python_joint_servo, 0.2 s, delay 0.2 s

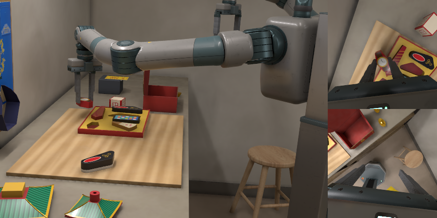R joints 115 35 -88 112 -65 97 -101, 504 -134 321, 0 0 -100, 0 -100 0, 128. L joints 76 56 -68 73 79 -96 5, 667 524 90, 1 1 -100, -18 -98 -1, 43. Torso joints 654. Base. Camera -803 1483 545, 70 -67 -27, -68 -73 5
right.servo_j([2.006, 0.604, -1.540, 1.948, -1.134, 1.691, -1.764])
right.gripper.move(0.128)
left.servo_j([1.322, 0.979, -1.191, 1.282, 1.379, -1.684, 0.087])
left.gripper.move(0.043)
torso.move(0.654)
base.move(0.000, 0.000, 0.000)

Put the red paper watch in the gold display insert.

right.servo_j([2.007, 0.603, -1.540, 1.946, -1.133, 1.693, -1.765])
left.servo_j([1.259, 1.226, -1.194, 1.562, 1.469, -1.646, -0.448])
left.gripper.move(0.040)
torso.move(0.653)
